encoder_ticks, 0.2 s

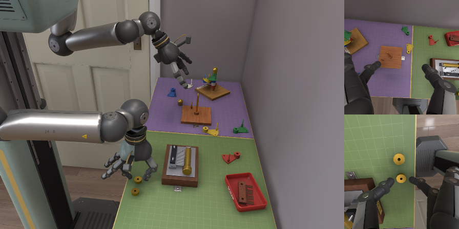R joints -16 4 -13 106 -45 -90 -121, 317 -120 29, -1 0 -100, -100 -1 1, 33, tips 0 -26 145, 23 98 133, 0 24 147, -23 103 129. L joints -21 3 -14 134 39 -75 63, 436 219 210, 57 0 -82, 1 -100 1, 93, tips 0 56 145, 23 -102 129, 0 -55 146, -23 -102 129. Torso joints 924. Base. Camera 465 -706 666, -7 83 -56, 99 10 3
1869,2096,1897,3251,1535,1029,668,33,0,-26,145,23,98,133,0,24,147,-23,103,129,1804,2080,1891,3568,2496,1200,2760,93,0,56,145,23,-102,129,0,-55,146,-23,-102,129,924,0,0,2048

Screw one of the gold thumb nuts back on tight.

1877,2113,1880,3233,1542,1050,682,33,0,-26,144,23,103,129,0,25,146,-23,103,129,1803,2078,1893,3568,2494,1200,2760,93,0,57,145,23,-102,130,0,-55,146,-23,-102,130,924,0,0,2048
